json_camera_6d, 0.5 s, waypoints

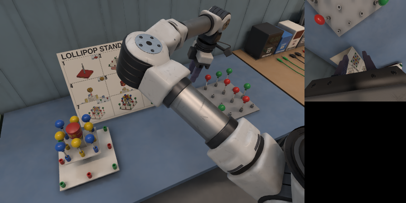R 156 -105 756, -21 69 69, 5 72 -69, 43. Base. Camera 636, -2 -70 -72
{"arm": {"position": [0.156, -0.105, 0.756], "rotation": [0.975, 0.112, 0.191, 0.053, 0.718, -0.694], "gripper": 0.043}, "base": [0.000, 0.000, 0.000]}

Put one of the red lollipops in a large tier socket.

{"arm": {"position": [0.257, -0.137, 0.847], "rotation": [0.955, 0.078, 0.288, 0.148, 0.713, -0.686], "gripper": 0.043}, "base": [0.000, 0.000, 0.000]}
